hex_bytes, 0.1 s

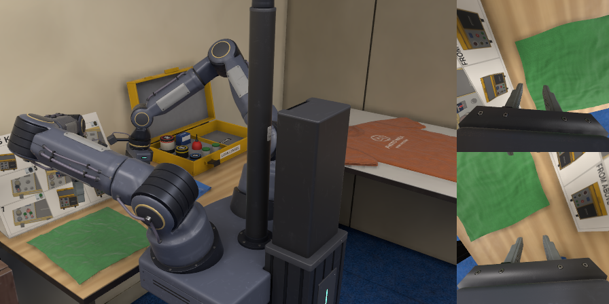R -299 677 1374, -16 98 -8, -47 0 88, 41. L -454 679 1292, 0 100 0, 46 0 -89, 41. Base. Camera 778, 0 38 92, 100 0 0

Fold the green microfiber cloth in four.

7FF72D8077D97CE8D49A977982C80C8018038CBA0B800800800
